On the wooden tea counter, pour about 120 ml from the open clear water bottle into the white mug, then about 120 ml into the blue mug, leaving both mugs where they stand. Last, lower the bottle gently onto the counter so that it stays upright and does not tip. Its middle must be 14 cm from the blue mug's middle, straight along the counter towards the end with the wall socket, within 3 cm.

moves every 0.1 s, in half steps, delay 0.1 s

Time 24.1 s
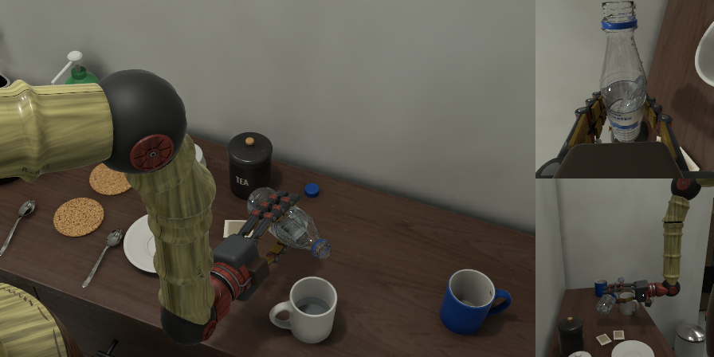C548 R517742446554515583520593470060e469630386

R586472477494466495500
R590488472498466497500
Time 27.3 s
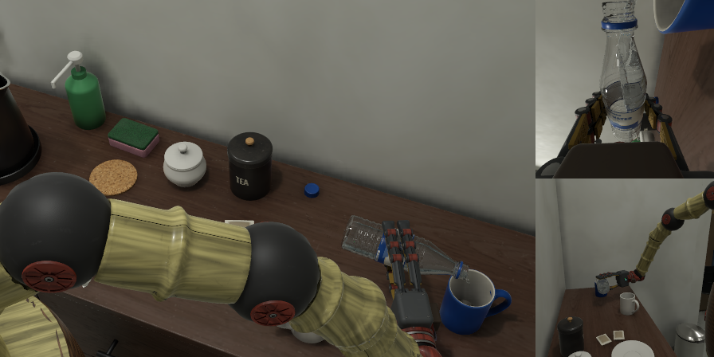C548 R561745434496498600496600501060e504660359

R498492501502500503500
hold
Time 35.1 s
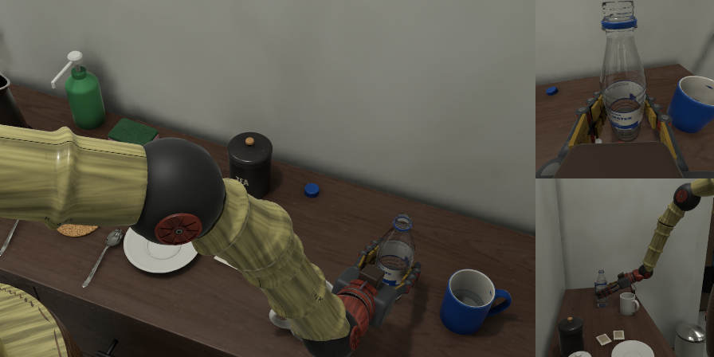C548 R563758434549542576584500446060e479638369

R498500497500500500540
R496500498500500500540
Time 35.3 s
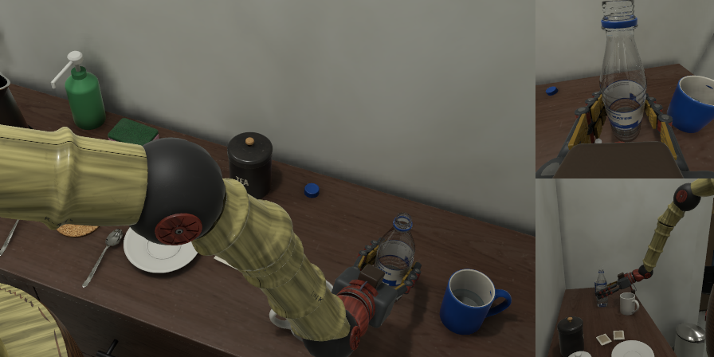C548 R563759434549542576584500445063e479638369

R497496499500500500539
hold
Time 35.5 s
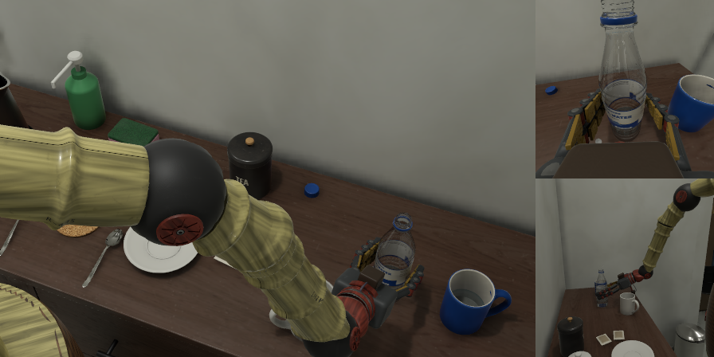C548 R563759434549542576584500445078e479638369

hold
hold
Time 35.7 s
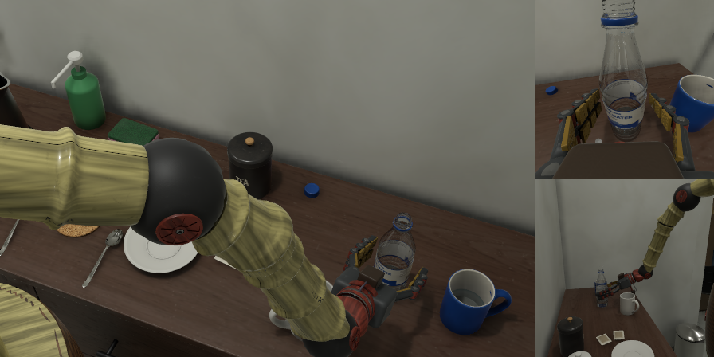C548 R563759434549542576584500445095e479638369

hold
hold
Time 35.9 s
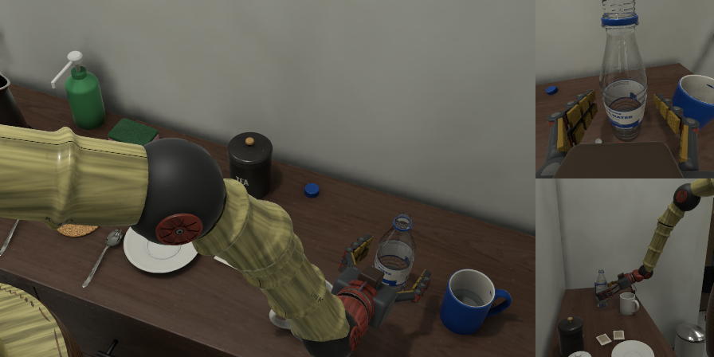C548 R563759434549542576584500446105e479638369

hold
R495494493
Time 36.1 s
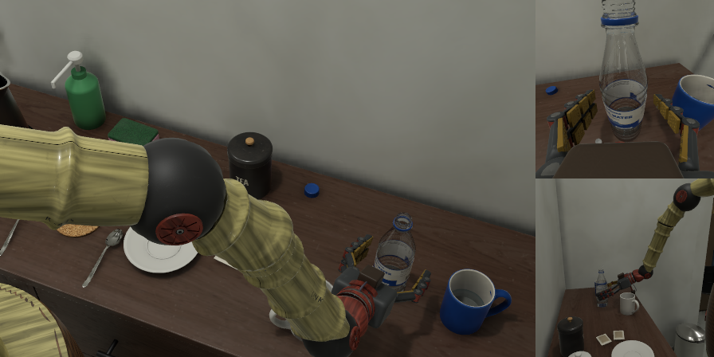C548 R563759434549542576584500446105e479638369

R490488485
R480476470e481488484
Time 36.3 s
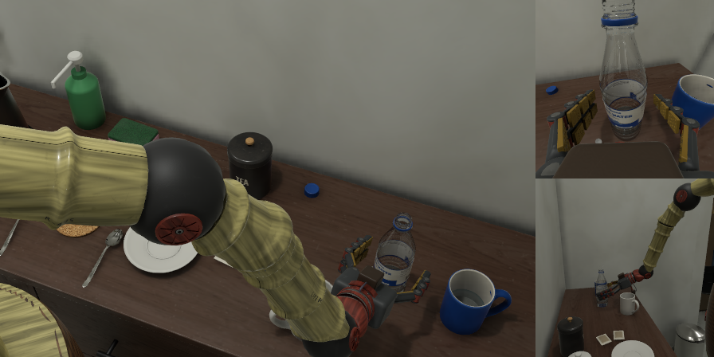C548 R563758433549542576584500446105e479638369

R468464454e469474473
R458452439
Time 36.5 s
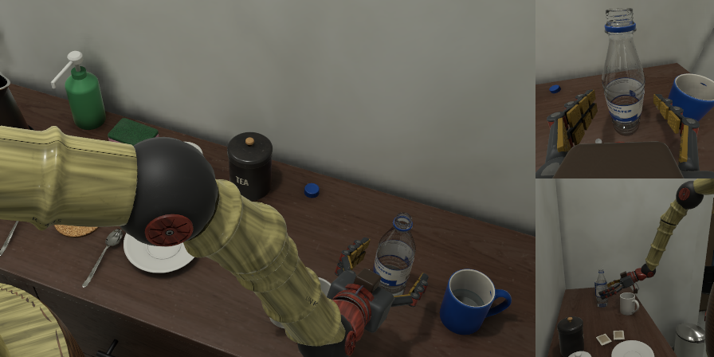C548 R560756429550542576584500445105e477636367

R454444425
R451450425
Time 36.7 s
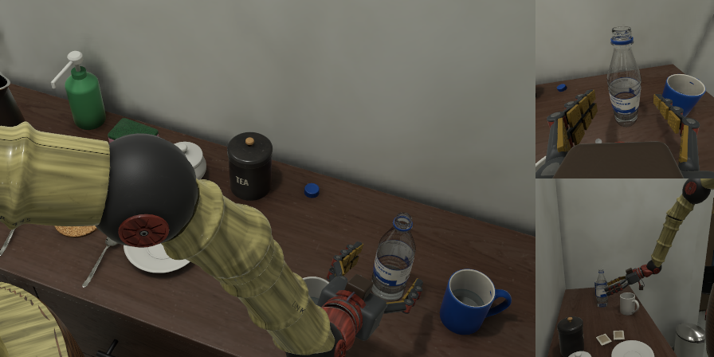C548 R556750422550542576584500445105e473631363

R455452431
R464464447
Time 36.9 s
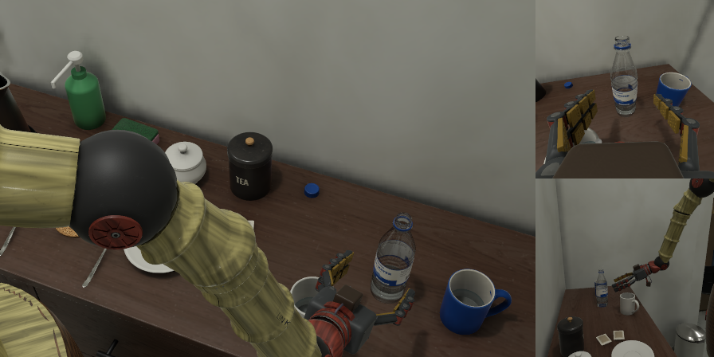C548 R550745414550542576584500445105e469625358

R476476465
R488486482
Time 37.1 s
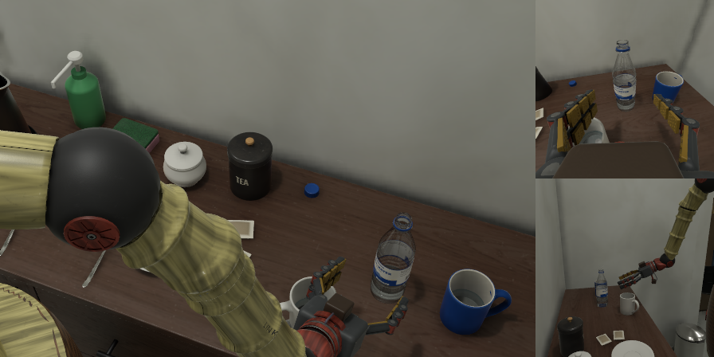C548 R547742409550542576584500445105e466620355

hold
hold
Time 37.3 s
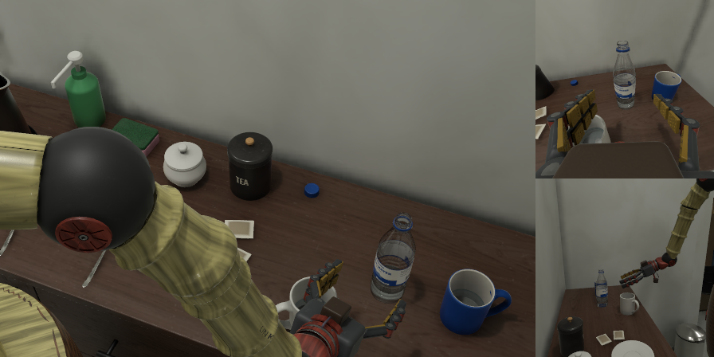C548 R546741407550542576584500445105e465619353

hold
hold
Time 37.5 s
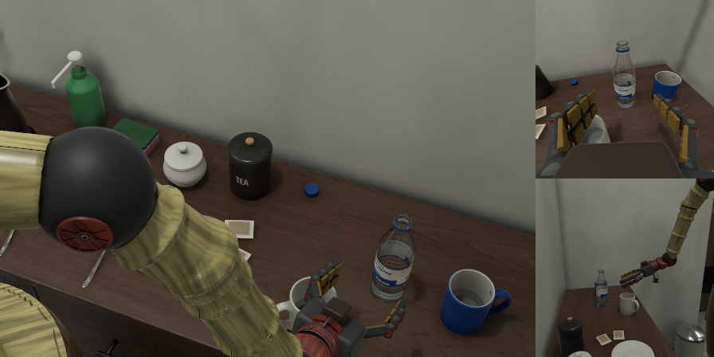C548 R546741407549542576584500445105e465619353

hold
hold
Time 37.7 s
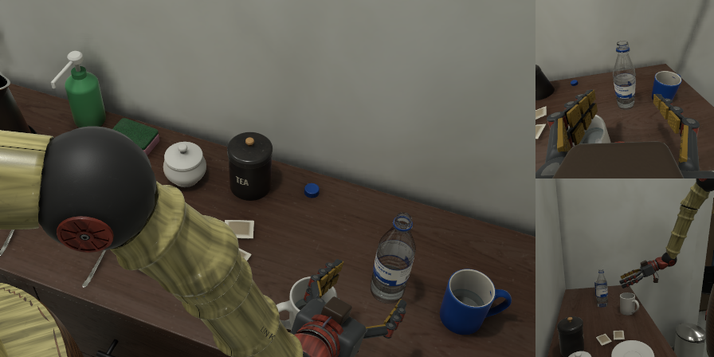C548 R546741407549542576584500445105e465619353

R499496498
hold
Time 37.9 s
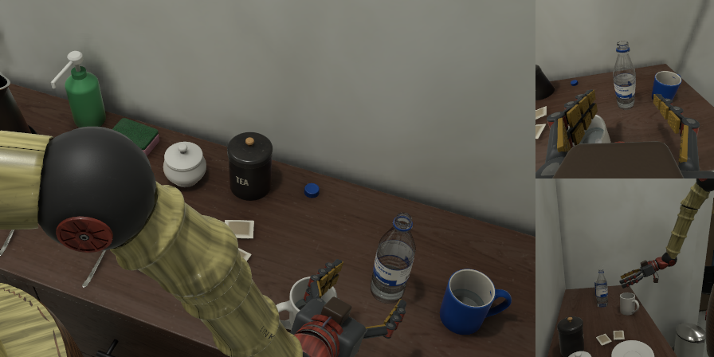C548 R546741407549542576584500445105e465619353

hold
R497496499
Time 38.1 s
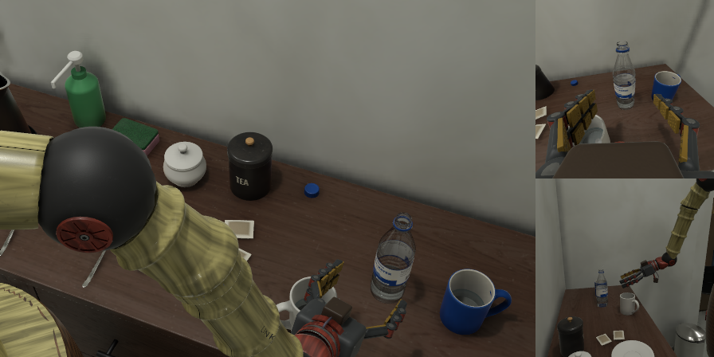C548 R546741407549542576584500446105e465619353

hold
hold
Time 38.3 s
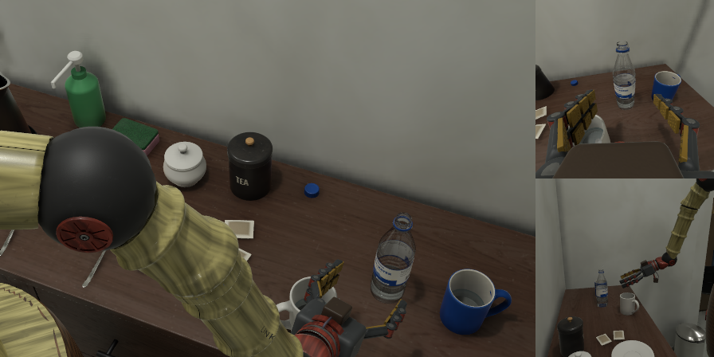C548 R546741407549542576584500446105e465619353

hold
hold
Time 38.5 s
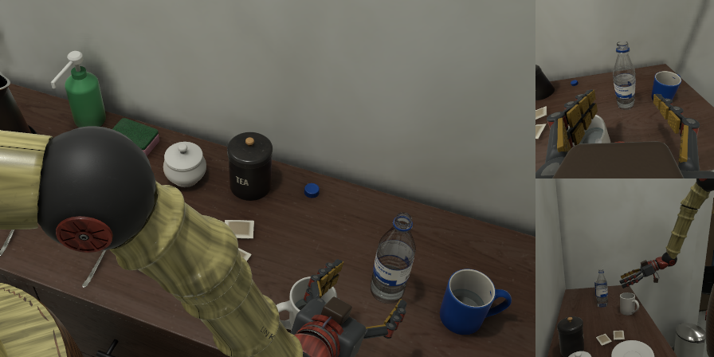C548 R546741407549542576584500446105e465619353

hold
hold
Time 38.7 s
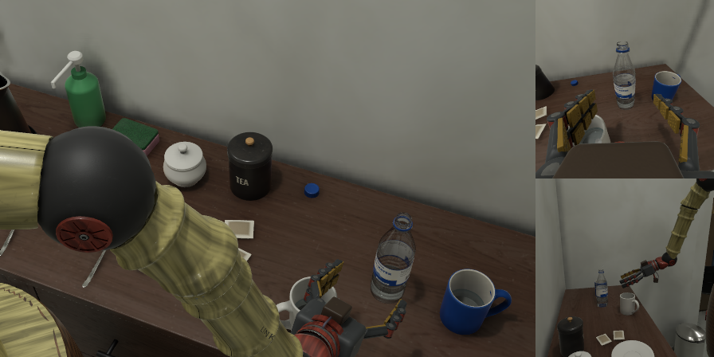C548 R546741407549542576584500446105e465619353

hold
hold
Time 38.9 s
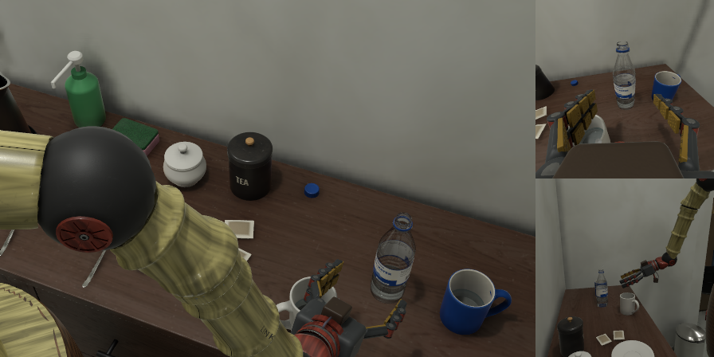C548 R546741407549542576584500446105e465619353

hold
hold
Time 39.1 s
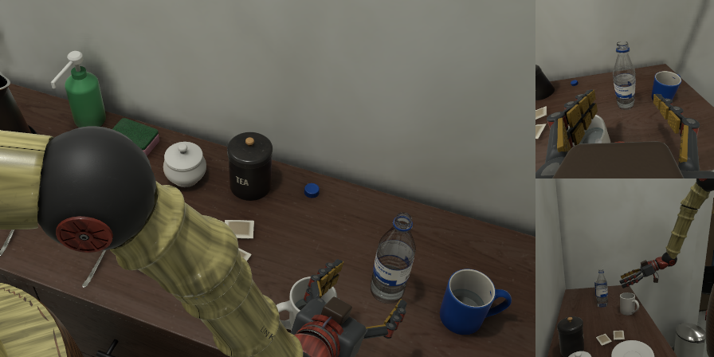C548 R546741407549542576584500446105e465619353

hold
hold
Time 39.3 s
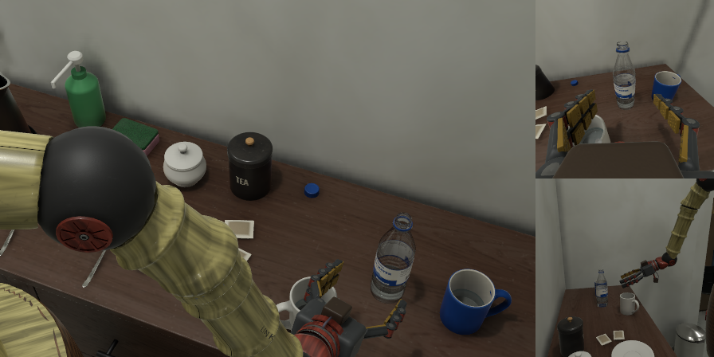C548 R546741407549542576584500446105e465619353

hold
hold
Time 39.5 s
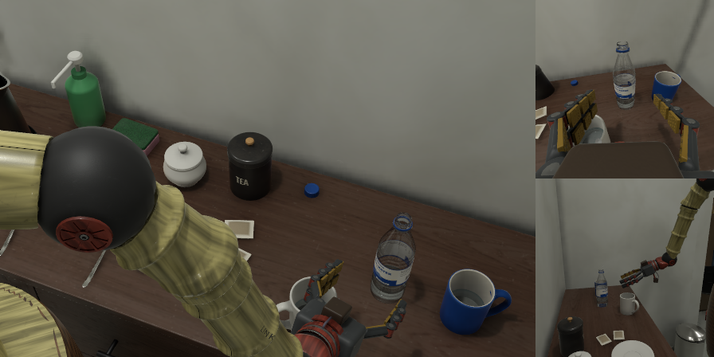C548 R546741407549542576584500446105e465619353

done
